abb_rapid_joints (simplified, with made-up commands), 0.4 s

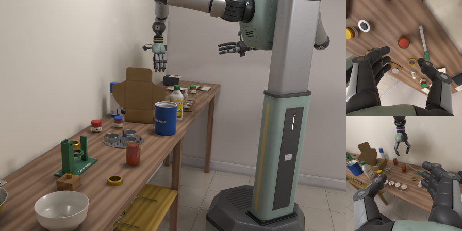R joints 27 58 -52 127 -19 4 143, 454 -6 322, 30 93 -20, 95 -31 0, 79, tips 0 -49 145, 23 47 147, 0 47 147, -23 47 147. L joints 106 49 -125 87 -68 11 -60, 564 380 214, 0 0 -100, 99 -12 0, 61, tips 0 40 145, 23 -39 147, 0 -39 147, -23 -39 147. Torso joints 793. Base. Camera -1400 1315 590, 84 -45 -29, -46 -89 4
T_ROB_R: MoveAbsJ [26.8,58.2,-52.1,127.0,-19.0,4.1,142.9], v10, fine, tool0;
T_ROB_R: g_MoveTo 78.6;
T_ROB_R: Set_thumb [0.0,-49.2,144.5];
T_ROB_R: Set_index [23.0,47.1,146.5];
T_ROB_R: Set_middle [0.0,47.1,146.5];
T_ROB_R: Set_ring [-23.0,47.1,146.5];
T_ROB_L: MoveAbsJ [105.8,49.1,-124.8,86.9,-67.9,11.4,-60.0], v10, fine, tool0;
T_ROB_L: g_MoveTo 61.2;
T_ROB_L: Set_thumb [0.0,40.2,145.1];
T_ROB_L: Set_index [23.0,-38.7,146.6];
T_ROB_L: Set_middle [0.0,-38.7,146.6];
T_ROB_L: Set_ring [-23.0,-38.7,146.6];
Set_torso [792.6];
Set_base [0.0,0.0,0.0];

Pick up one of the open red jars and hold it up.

T_ROB_R: MoveAbsJ [27.2,58.3,-51.6,127.6,-19.4,3.8,143.7], v150, fine, tool0;
T_ROB_R: g_MoveTo 79.1;
T_ROB_R: Set_thumb [0.0,-49.4,144.4];
T_ROB_R: Set_index [23.0,47.4,146.5];
T_ROB_R: Set_middle [0.0,47.4,146.5];
T_ROB_R: Set_ring [-23.0,47.4,146.5];
T_ROB_L: MoveAbsJ [106.5,49.2,-124.9,87.3,-68.3,11.6,-59.9], v150, fine, tool0;
T_ROB_L: g_MoveTo 61.5;
T_ROB_L: Set_thumb [0.0,40.3,145.1];
T_ROB_L: Set_index [23.0,-39.1,146.7];
T_ROB_L: Set_middle [0.0,-39.1,146.7];
T_ROB_L: Set_ring [-23.0,-39.1,146.7];
Set_torso [748.8];
